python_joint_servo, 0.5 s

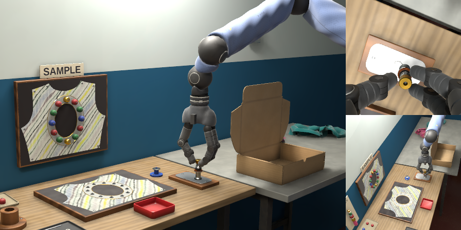R joints 123 12 -121 103 -60 26 -4, 731 37 82, 0 0 -100, -100 -5 0, 17, tips 0 -21 177, 15 19 178, -15 19 178. Torso joints 494. Camera 10 1419 526, 50 -84 -19, -86 -51 2
arm.servo_j([2.149, 0.217, -2.119, 1.795, -1.052, 0.458, -0.078])
arm.gripper.move(0.017)
arm.move_thumb(0.000, -0.021, 0.177)
arm.move_index(0.015, 0.019, 0.178)
arm.move_middle(-0.015, 0.019, 0.178)
torso.move(0.494)

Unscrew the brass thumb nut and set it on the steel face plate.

arm.servo_j([2.069, 0.256, -2.005, 1.785, -1.185, 0.403, 0.894])
arm.gripper.move(0.018)
arm.move_middle(-0.015, 0.020, 0.178)
torso.move(0.495)
